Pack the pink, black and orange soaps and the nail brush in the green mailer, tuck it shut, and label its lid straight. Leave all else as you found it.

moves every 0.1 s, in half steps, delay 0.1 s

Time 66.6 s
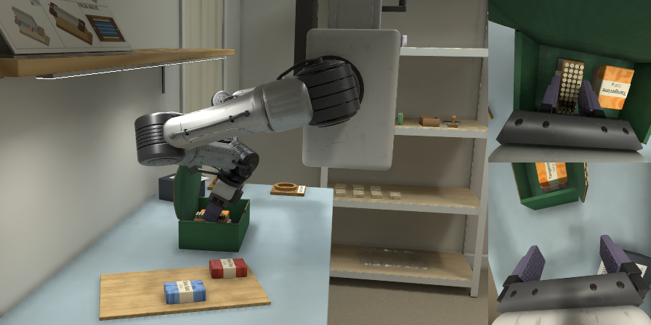C512 R480591685493587451401500513094e561529716 L478619614457590505513500599033e457554545

L498516500
hold
hold
hold
hold
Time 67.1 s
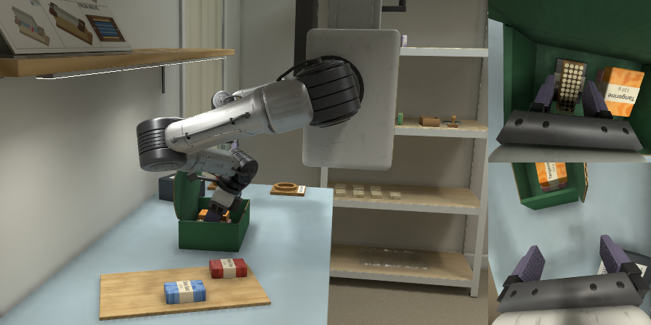C512 R480591685493587451401500513094e561529716 L478621614457590505513500599048e457555545

L500500500
hold
hold
Le501508496
Le507534484
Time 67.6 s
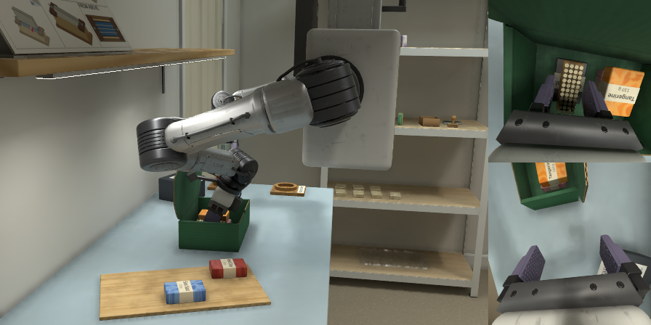C512 R480591685493587451401500513094e561529716 L478621614457590505513500599048e458555544

Le515560473
Le521566472
Le524564475
Le528562476
Le523548483
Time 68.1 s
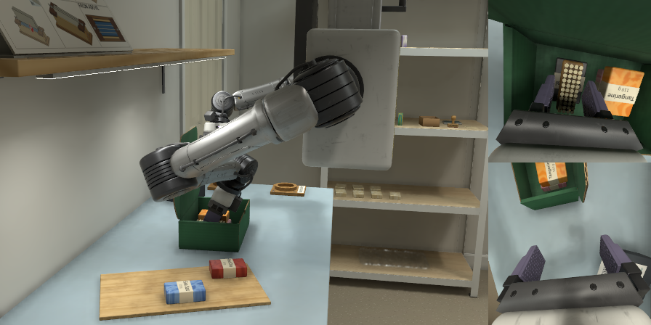C512 R480591685493587451401500513094e561529716 L478621614457590505513500599048e463572538

hold
hold
hold
R497496496500500500460 L504458499e478456512
R494490491500500500460 L510416498500500500484e456410525
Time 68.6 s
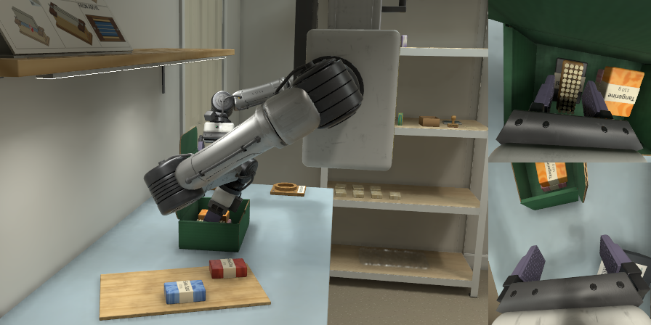C512 R480591685494587451401500513094e561529716 L479618613457590505513500599048e463571538

R490488490502500500460 L513400495502502498500e454394523
R492490491 L524408489502508491500e461404511
R494490489500500500460 L538426476505514483500e465426486
R492488489500500500460 L549446466510520476500e473462464
R494488489500500500464 L558456461511524471500
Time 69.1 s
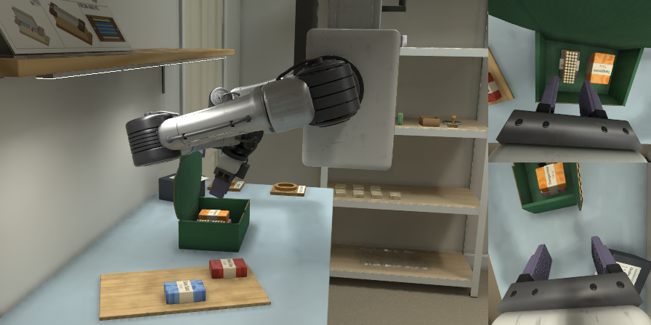C512 R478588683494587452401500514059e560529716 L487596609468594514522493597032e453550537

R494490491 L558460461511526471500
R492490491502500500500 L552462462509526474500
R492488489 L542462462510528476500
R492488491 L526466465509532482500e487504443
R494490491 L510472466508536488500e493508444
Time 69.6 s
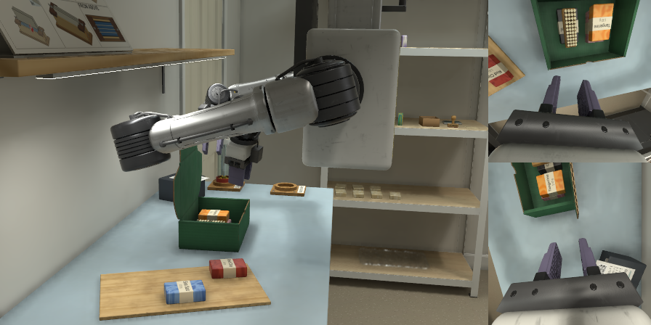C512 R476585680494588452401500513032e558529716 L499585598495596528544477587032e449551523

R494490491 L492476471507536495500e491496445
R492488489502498500500 L477480474506536501500
R490488490 L463484478507536507500
R492488489 L456486482508536511500
R494490491 L452490485507536513500
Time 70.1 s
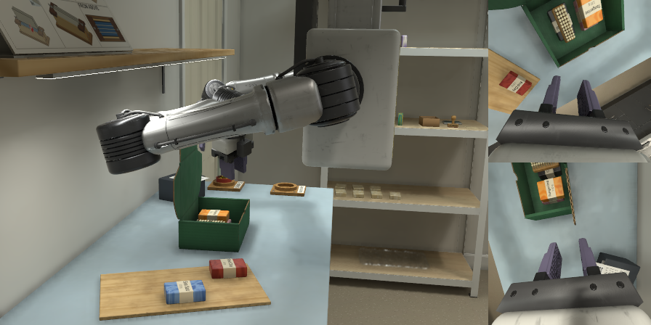C512 R474581677494588453401500513032e556529716 L492580592504594534571474565032e446547508

R494490491 L450492485507536513500
R492490491 L448492485507534513500
R492490491502500502500 L448490483507534515500
R492488491 L448490485507536515500
R492488491 L448492485507536515500
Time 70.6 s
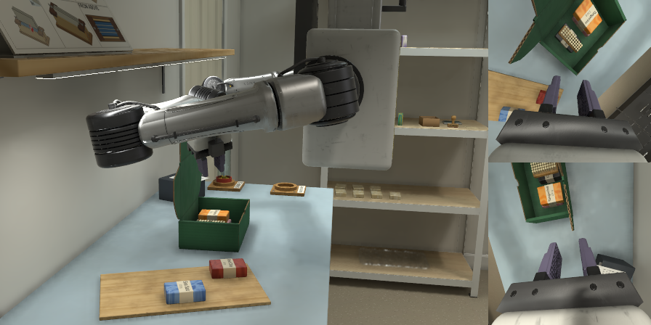C512 R472579675494589454401500513032e554529716 L478577587504592539591481536032e446541494

R492488489 L448492485507534515500e504480456
R494488489 L450490485507534515500e504478458
R494490491 L448490485507534515500e505480464
R494490491502500498500 L448492485507536513500
R494488491 L450492485507534513500
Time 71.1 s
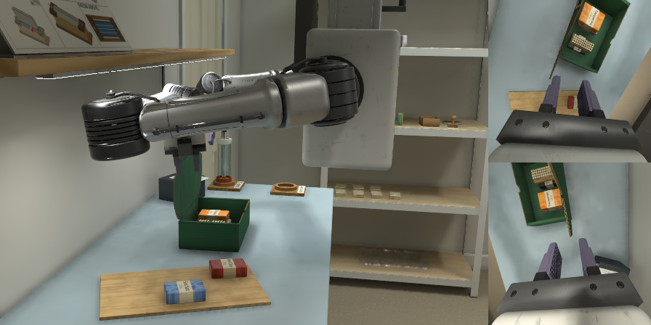C512 R470576672494589455401500513032e551529715 L464575583505590543600493503032e448536483

R492488491 L455492486507530513500
R495494495 L472496491504520509500
L489498496
L498500500500502500500
L500500500
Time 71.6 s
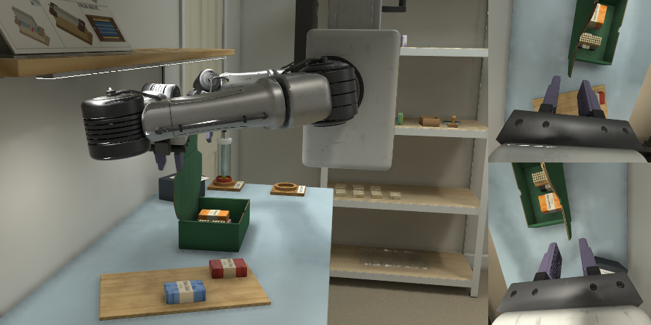C512 R469574671494589455401500513032e550529715 L457574581506589545599500487032e449535479

hold
hold
R500520488 L503520514
R499542476 L505540526
R501548471 L508548529
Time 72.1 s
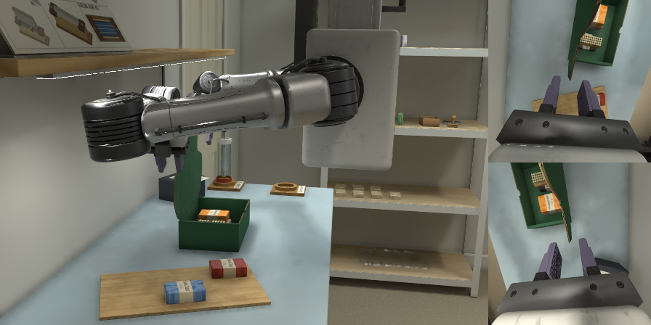C512 R469578668495589455401500513032e549531715 L458578584506589545599500487032e448538482

R499544474500500502500 L507544527
R497536476 L504538524
R499528482 L503528516
R499514492 L501514508
R500504498
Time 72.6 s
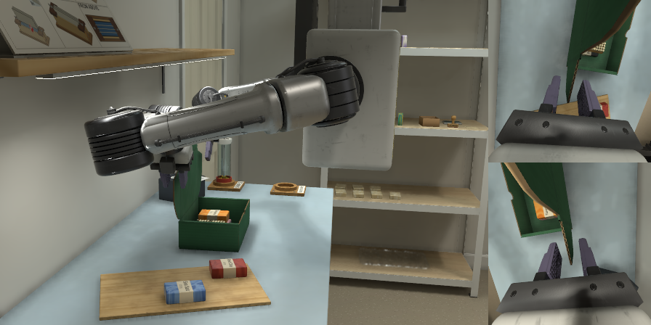C512 R469587663494589455401500512032e546534714 L459587589506589545599500487032e448544487

hold
R500500500500500500468 L500500500500500500468
hold
hold
hold
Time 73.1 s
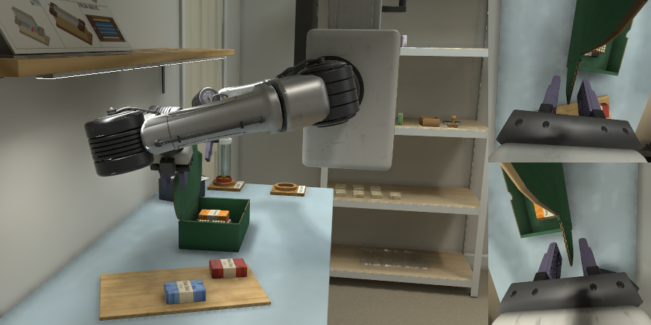C512 R468587663494589455401500513032e546534714 L459587589506589545599500487032e448544487

hold
hold
hold
hold
R502500500502502500500 L500500500500498500500
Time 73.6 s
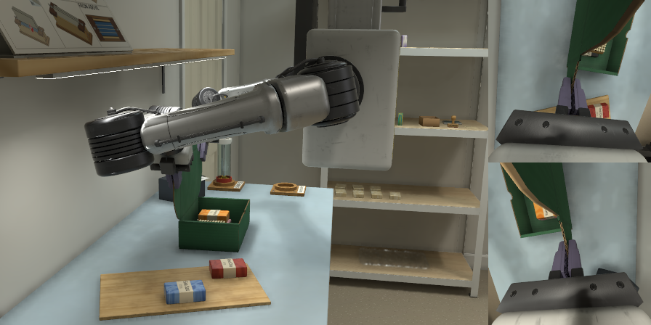C512 R468587663494589455401500513002e546534714 L459587589506589545599500487002e448544487

R506500499504516499500 L506500499496484501500
R510500498506530499500 L510500500492470501500
R514500497510536498500 L515500501492464500500
R513500495511536496500 L515500501489464498500e495496527
R511500494511536496500 L515500503487464498500e492492532
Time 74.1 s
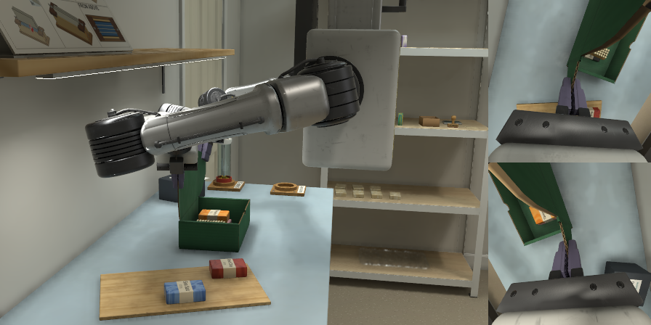C512 R471587662484591461407500537002e551532715 L462587589495591542599500512002e448544490

R511500494511536496500 L513500504487464498500
R511500492509536494500 L513500506489462498500
R511500492509536494500 L514500508489462496500
R510500490511536494500 L514500508489464496500
R510500490511536494500 L514500510489464496500
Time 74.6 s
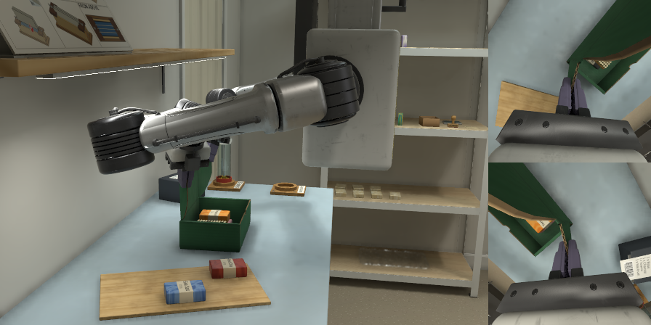C512 R474587661477594474426501567002e553531715 L465587590484594531589499546002e447545498

R510500488509536492500 L514500510489464494500
R510502488509534492500 L514502512491466494500
R508502486509534492500 L512502512491466494500
R508502486507534493500 L512502512491464494500
R508502486505536495500 L513502514493464495500
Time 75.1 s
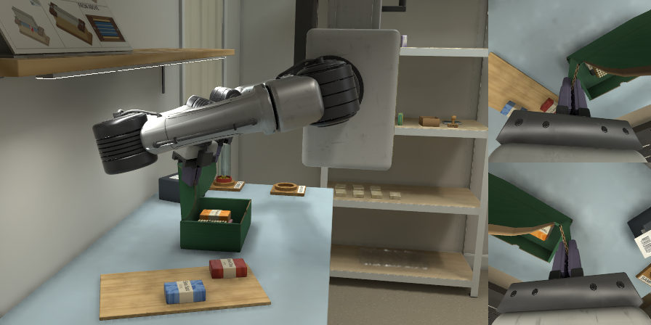C512 R476587658475596486453501588002e551532715 L468587592480596520567499574002e447548507

R507502484505536495512 L513502514495466497512
R507502484505536495500 L511502514495466497500e503504538
R505504485504536497500 L511504514497464496500e505506538
R505504485502534498500 L509504515498464498500
R503502485502534498500 L507502515498464498500
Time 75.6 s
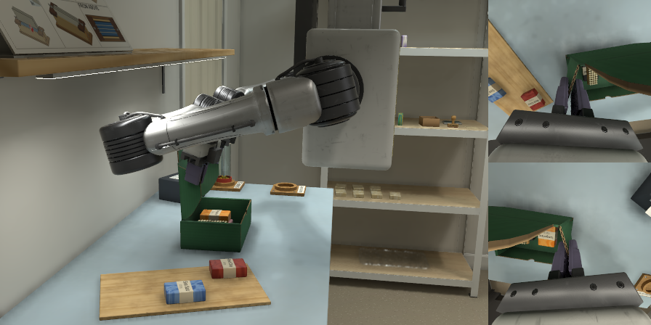C512 R478587654473596496487501599013e547535714 L470587596476596510538500593015e448550517

R499500486502536498500 L505498513498464498500e500484535
R499500486502538498500 L505498513500464500500e494458534
R497500484500538500500e468504492 L501498514500464500500e494456532
R497500484500536500500 L501500514500462500500e500476531
R495500487500536500500 L501500514500462500500e502476532
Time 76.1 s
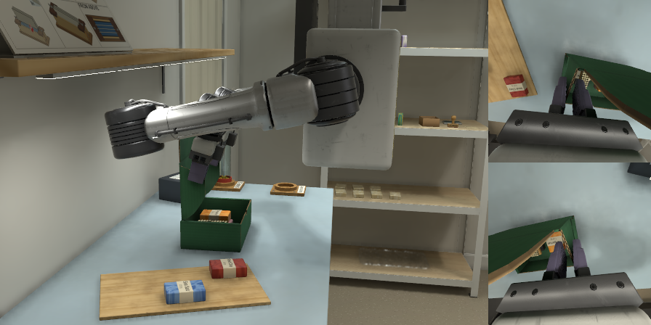C512 R477587650474597506522500598015e539537712 L471587599474597501503500600015e447543525

R495500487500538500500 L501500514500464500500e502474530
R495500487500536500500 L499498515500464500500e501474526
R496500489500532500500 L498500511500468500500e503476524
R497500493500522500500 L500500508500480500500e501482514
L499500504500492500500
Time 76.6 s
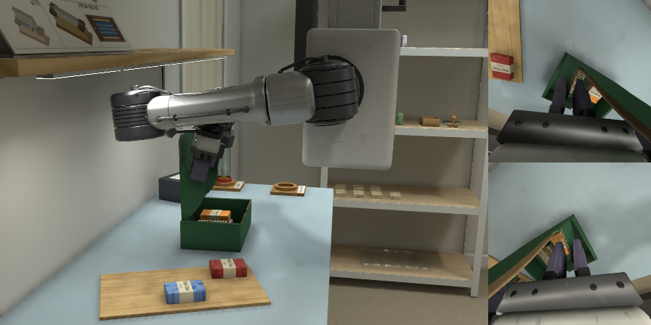C512 R476587647477596513550500587015e531540710 L471587602475597493474500597015e448537532

hold
hold
hold
R500496500500500500515 L500496500500500500515
R502492502498500498500 L502490498504500499500
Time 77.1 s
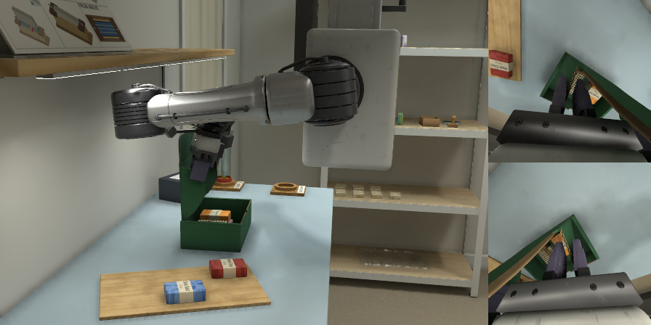C512 R476587647477596513550500587015e531540710 L470587602475597493473500596015e448537532

R510480510483500497500 L512478490517500493500
R520470519470498493500 L521466480528500488500
R525464522464498491500 L526462475534500485500
R521464525462498491540 L521462474533500483540
R514470530463502487540 L507470470528496478540
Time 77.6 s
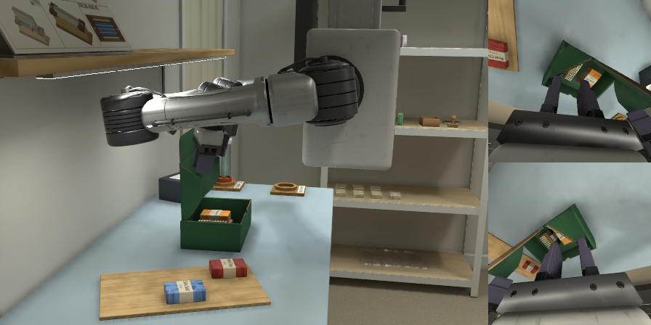C512 R481579652483598487550519585038e547533715 L475578597485597517472480594038e445539517

R507478535468506482534 L494480471523492471534
R496484542472510479500 L484488470518490468500
R489492547475514474500 L480492469516488466500
R483494550476514472500 L478494470516486466500
R482494546476514472500 L476494472514486467500
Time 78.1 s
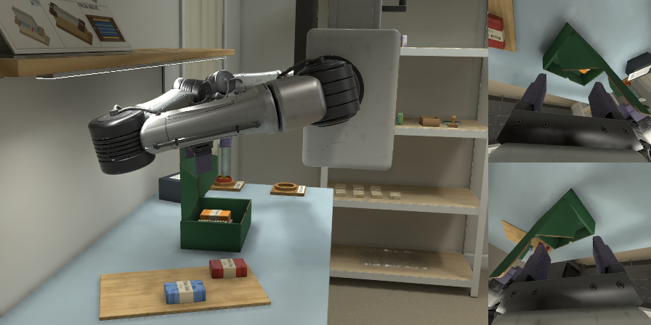C512 R480575664501592462563529572072e553530715 L472574589511593535456473586072e447547495

R482496544478514472500 L477496474514488467500
R481500540480512471500 L477498476514488467500
R481510528480512469500 L476506482512488465500
R478522512482510469500 L476518490510490466500
R473540487485506466500 L477538506507490464500
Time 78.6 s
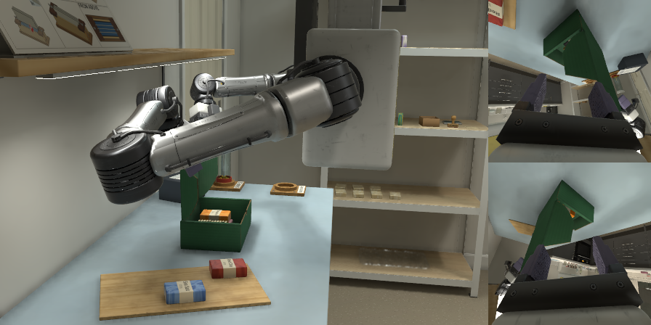C512 R474577673520580443578522558072e545534714 L465575584535581548439481577072e453555482

R471554463489504463500 L475556519505492464500
R470564449491502465500e421540472 L475568531503494465500
R471562446494502467500e425534470 L478568535502494467500
R481540465496500478500e451526477 L486546525502496479500
R493516485499500492500 L494520509500498492500
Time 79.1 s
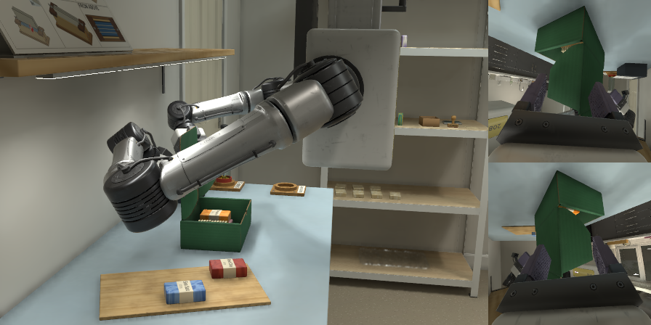C512 R467591661541565437583502556072e526544707 L459591590554566553431498573072e457568488

R500506498
hold
hold
hold
R512500486 L512500512
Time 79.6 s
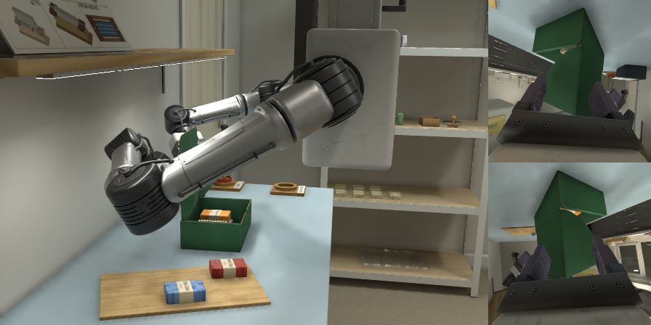C512 R467592661541565437583502556072e526544707 L459591591554565553431499572072e457568488

R521500474500502500500 L525500524
R525500469 L530500529500502500500
R519500470 L526500528
R512500469500500502500 L519500527500500502500
R510500469501500504500 L517502527501500504500
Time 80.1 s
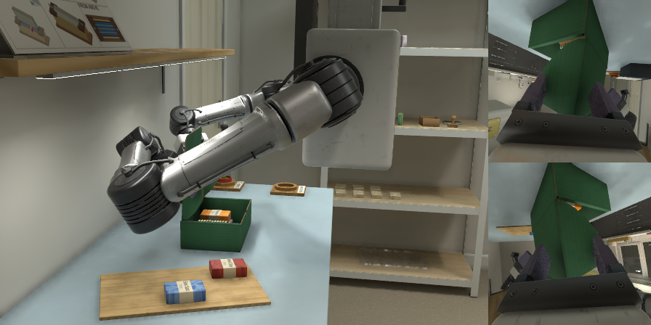C512 R472592653540566436583502555072e529544708 L465591598554566552432498573072e457569494

R506500468499500504500 L514502530501500504500
R504502469499500506500 L512500530501500506500
R512504477501500518500 L516504517503500516500
R520508490503500528497 L523508504503500528497
R526510497504500532500 L526510497504498534500
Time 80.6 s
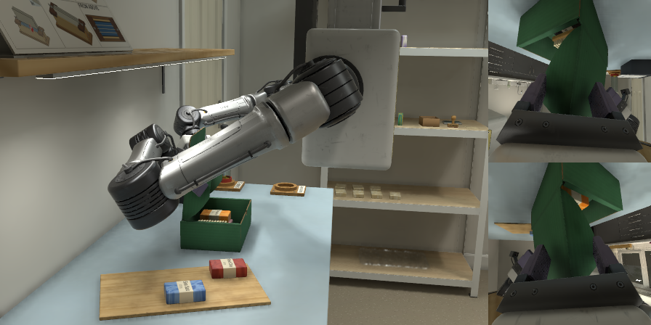C512 R475593647531571437582513555072e533544710 L470592603545571554433488573072e456568497

R522510500504500534500 L522512496505500536500
R521512502504502534500 L519512494504500534500
R519514503504502534490 L519512494502500534490e497492493
R519514503502500534500 L519514492502500534500e497494494
R517514503502500534493 L517516493504500534490e503504495
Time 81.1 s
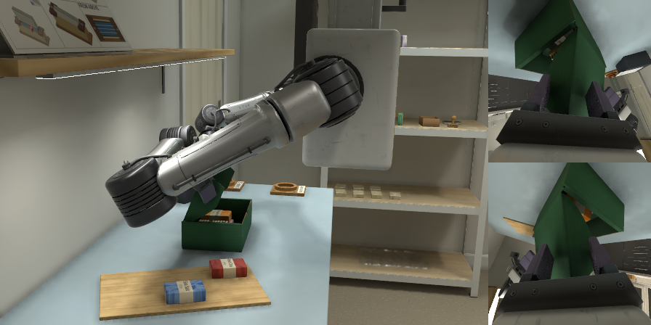C512 R480596647506580440574536556060e547540713 L475596601520580557441464572060e455567495

R519516503504500534500 L517518493504500534500e506510497
R516518501504500534495 L515520493502500534497
R515518501504500534500 L513520493502500534500
R513518504504500534493 L511518494504500534493
R513518504504500534500 L511518494504500534495
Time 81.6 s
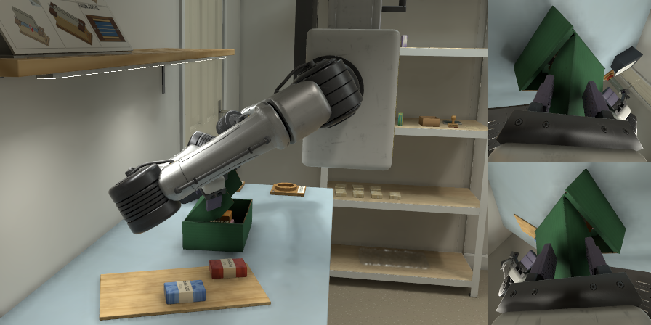C512 R484600648480580444559556558044e559536715 L479600600494580560456444570044e458571494

R513520504504500532500 L511520494504500534500e513520504
R511522502502500532500 L509520496504500532500
R508520500504500530500 L508520499504500530500
R506512501502500520500 L506512501502500520500
R504506499
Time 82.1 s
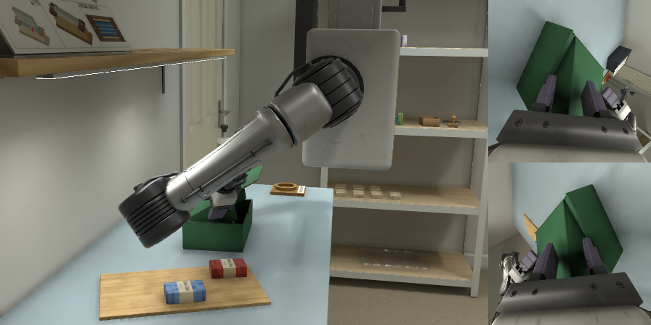C512 R487605648459573446542568560044e566534715 L481605598473573562473432568045e462577495

L498500502500500502497
hold
hold
hold
hold
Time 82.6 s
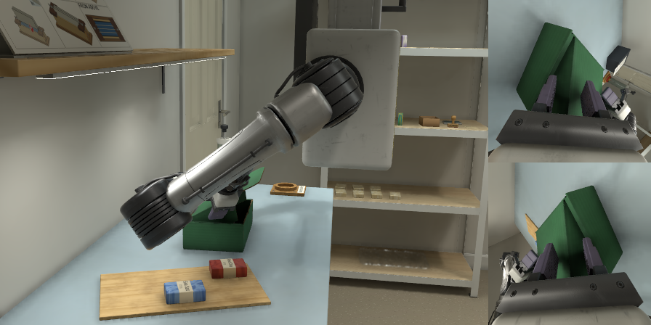C512 R487605648458573445542569560044e566534715 L481605599472573562474432568043e462577495

hold
R501488514 L498492488
R502474532 L497482476
R501464549 L496478468e492480471
R497462558500498500530 L495476464500500498509e491476465
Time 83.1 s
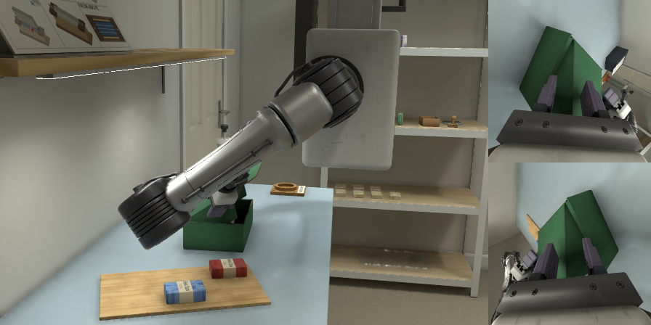C512 R488601655459573445542568560043e570529715 L481602594472573562473432568043e461575491

R483464552500488500500 L493474461e493474461
R475470537500474500500 L494472460497502496500
R468478514500466500500 L501474463494508491500
R467486498500464500500 L510476469491512485500
R468492494500464500500 L518478478491514483500
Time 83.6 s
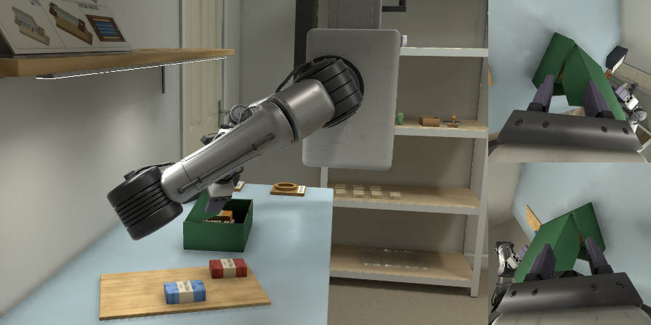C512 R481593662472573437527568568062e566530715 L481595584480577561472436572052e458567482

R470494493500464498500 L522482488490514481500
R470492493500464498500 L525488493490514481500e483468505
R468492494500462500500e440524495 L526488495488514482500
R470492491500462500500 L526488497488514480500
R474492491500464498500 L526488497490516480500
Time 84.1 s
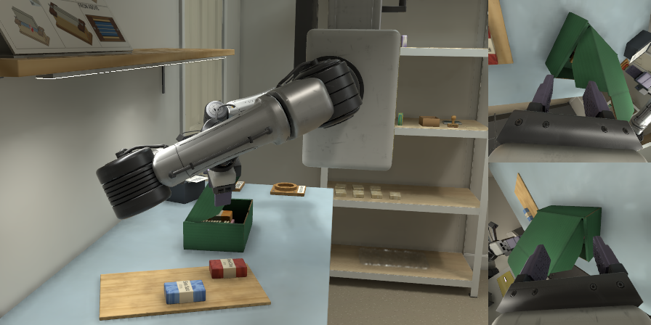C512 R473591661497573431502569573073e550538714 L488591582502584554472449581052e454559483

R477494488500464498500 L528490495490516481500
R479494486500464500500 L528488495488514482500
R483496483500464500500 L526488497488514482500
R484496481500464498500 L526488497490516480500
R488498478500462498500 L528488495490516480500
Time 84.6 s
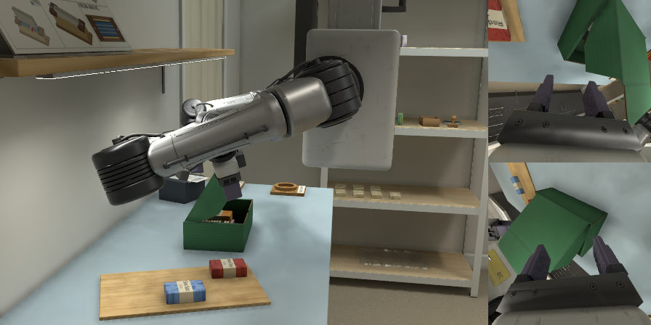C512 R467589657521572434478569569073e535543710 L495588581525587543477462590052e451555486

R491498475500462500500 L525486493488514482500
R497498472500464500500 L526486495488514482500
R500498467500464498500 L528486495490516481500
R501500465500464498500 L528488495490514481500
R503500463500464500500 L525488493488514480500e496494519
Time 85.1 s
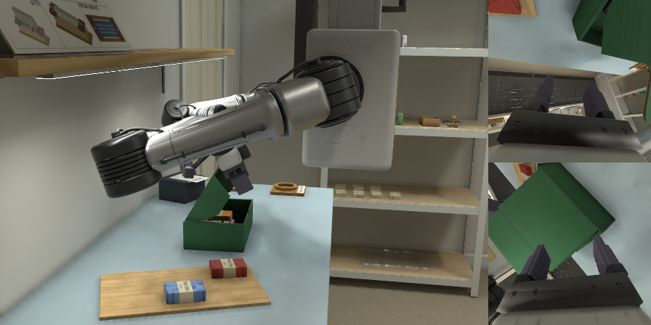C512 R466589648543572445456570556073e521547704 L502584579545584530484475595052e450553491

R505500462500464500500 L526486495488516480500
R507502462500462498500 L526486495488516482500
R507502462500462498500 L526486495488514482500
R505500462498464498500 L525486493490514480500
R505500462498464500500e458500471 L525486493490514480500
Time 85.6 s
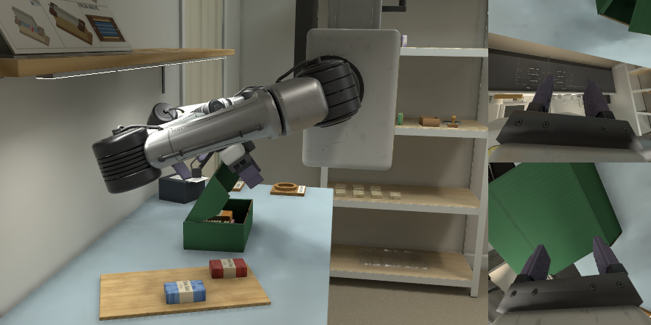C512 R468589638560571463440571537073e510549697 L509580578563576513494487599052e449553497

R505502462500464500500e456490472 L528486495488514482500
R505500462500464498500e452476471 L526484495488514482500
R503500463500464498500e449466469 L523484494490516481500
R503500465500464500500e451466467 L523486494490514481500
R504502467500468500500e457472467 L522488496491512483500
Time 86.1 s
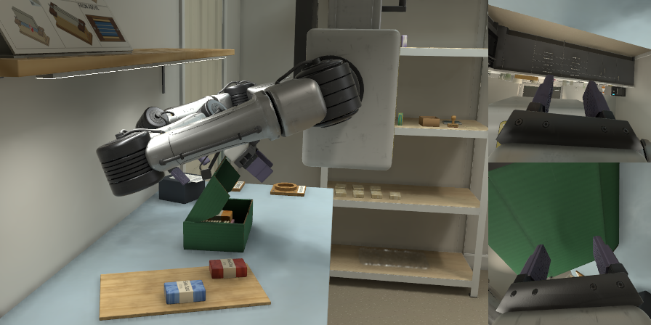C512 R469590628570570486431571514073e496543688 L516576576576564497507498600052e450556503

R502500479500480500500e471480477 L514492497494508489500
R500500492500492500500e486488488 L506496499497504494500
Re495492497
R500500500
hold
